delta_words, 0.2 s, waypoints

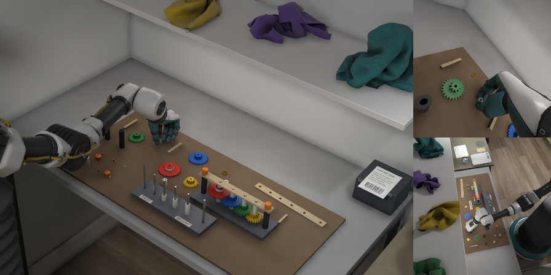R -80 1241 1652, 0 100 0, 32 0 95, 5, tips 15 37 124, 21 57 125, 4 57 125, -13 53 122, -28 55 110. Base. Camera 1263, 3 60 80, 100 -5 0

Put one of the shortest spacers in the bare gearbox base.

R down 1 close 5t500504499i500497499m500499500r500499500l500499500 B500500500
